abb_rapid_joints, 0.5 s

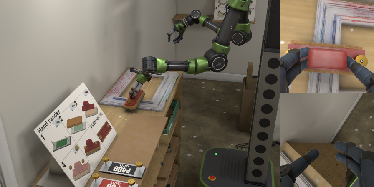R joints 26 -10 118 45 -63 105, 524 -342 1025, 49 -13 -86, -73 -61 -32, 28, tips 0 -24 145, 12 22 146, -12 22 147. L joints 27 11 87 50 -93 57, 593 345 949, 49 -3 -87, -1 -100 3, 58, tips 0 38 145, 12 -38 146, -12 -36 146. Torso joints 756. Base. Camera 64 1941 1781, 27 -85 -45, -96 -28 -3
T_ROB_R: MoveAbsJ [25.6,-9.5,118.2,44.7,-62.8,105.4], vmax, fine, tool0;
T_ROB_R: g_MoveTo 28.5;
T_ROB_R: Set_thumb [0.0,-23.6,145.2];
T_ROB_R: Set_index [11.5,21.9,146.5];
T_ROB_R: Set_middle [-11.5,22.1,146.6];
T_ROB_L: MoveAbsJ [26.7,10.5,86.9,49.6,-93.1,56.8], vmax, fine, tool0;
T_ROB_L: g_MoveTo 57.9;
T_ROB_L: Set_thumb [0.0,38.1,144.6];
T_ROB_L: Set_index [11.5,-37.7,146.3];
T_ROB_L: Set_middle [-11.5,-36.0,146.0];
Set_torso [755.7];
Set_base [0.0,0.0,0.0];

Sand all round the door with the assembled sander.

T_ROB_R: MoveAbsJ [25.6,-9.4,118.1,44.6,-62.8,105.4], vmax, fine, tool0;
T_ROB_R: g_MoveTo 28.6;
T_ROB_R: Set_thumb [0.0,-23.6,145.1];
T_ROB_R: Set_index [11.5,22.1,146.6];
T_ROB_R: Set_middle [-11.5,21.4,146.4];
T_ROB_L: MoveAbsJ [29.9,-8.4,108.3,49.3,-97.4,56.3], vmax, fine, tool0;
T_ROB_L: g_MoveTo 43.2;
T_ROB_L: Set_thumb [0.0,10.3,137.5];
T_ROB_L: Set_index [11.5,-12.5,140.7];
T_ROB_L: Set_middle [-11.5,-12.9,140.5];
Set_base [0.1,0.1,0.0];
